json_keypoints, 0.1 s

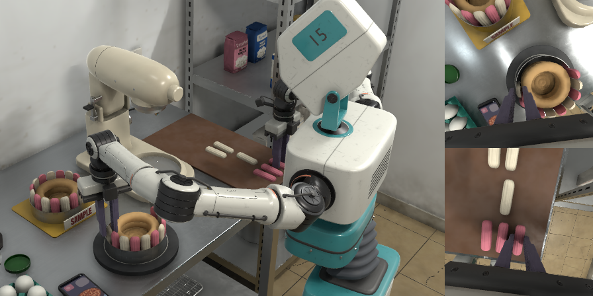R 308 -266 22, 0 0 -100, -19 -98 0, 24. L 521 353 91, 0 0 -100, -55 -83 0, 20. Camera -344 1414 1204, 38 -75 -54, -88 -47 3
{"right": {"points": [307.9, -265.4, 141.5, 312.0, -244.0, 21.5, 303.7, -287.3, 21.5]}, "left": {"points": [521.2, 352.6, 210.5, 509.9, 336.0, 90.5, 532.0, 369.1, 90.5]}}

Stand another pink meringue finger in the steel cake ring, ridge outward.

{"right": {"points": [308.3, -265.5, 146.5, 312.4, -244.4, 26.5, 304.3, -286.9, 26.6]}, "left": {"points": [521.1, 352.6, 215.0, 510.0, 336.0, 95.1, 532.0, 369.1, 95.0]}}
